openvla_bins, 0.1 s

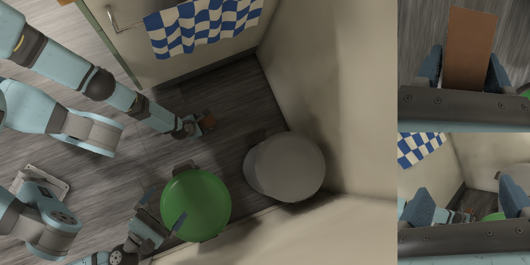R -81 185 834, 62 -77 17, 78 62 0, 94. L 14 -32 1392, 50 -14 85, 44 89 -12, 58. Camera 1504, -1 -13 -99

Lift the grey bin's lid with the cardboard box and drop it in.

128 128 128 128 128 128 255 128 128 129 128 128 128 48
